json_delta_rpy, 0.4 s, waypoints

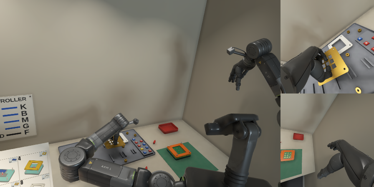R 545 -85 1293, 0 0 -100, 100 -1 0, 96, tips 15 -12 123, 21 106 124, 4 106 125, -13 107 122, -28 104 102. L 474 492 877, 0 0 -100, -80 -60 0, 10, tips 17 -29 107, 18 -63 108, 6 -45 62, -10 -43 56, -22 -42 51. Base. Camera -459 280 1599, 92 8 -39, 14 -99 10

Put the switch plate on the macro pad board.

{"right": {"position": {"x": 0.0, "y": -0.1, "z": -0.1}, "rotation": {"roll": 0.0, "pitch": 0.1, "yaw": 0.0}}, "left": {"position": {"x": 38.8, "y": -153.3, "z": 0.8}, "rotation": {"roll": -0.3, "pitch": -0.2, "yaw": -1.3}, "grip": 0.00, "thumb": {"thumb_x": 1.1, "thumb_y": -13.9, "thumb_z": -6.7}, "index": {"index_x": 2.1, "index_y": 12.7, "index_z": -6.5}, "middle": {"middle_x": 0.0, "middle_y": 0.4, "middle_z": 0.2}, "ring": {"ring_x": -0.1, "ring_y": -0.3, "ring_z": -0.1}, "little": {"little_x": 0.4, "little_y": 0.0, "little_z": -0.1}}, "base": {"forward": 0.1, "left": -0.1, "turn_left": 0.0}}
